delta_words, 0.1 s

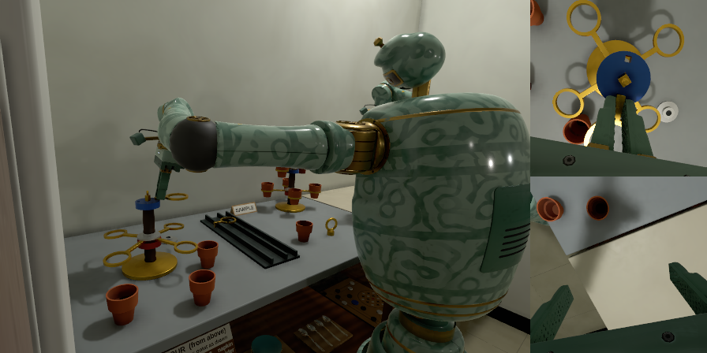R 466 91 1202, 0 100 1, -50 -1 87, 110. L -267 207 743, -19 98 -9, -47 -1 88, 9. Base. Camera 408, 1 20 98, 100 -4 0

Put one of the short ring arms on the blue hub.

L down 2 close 9 B500500500
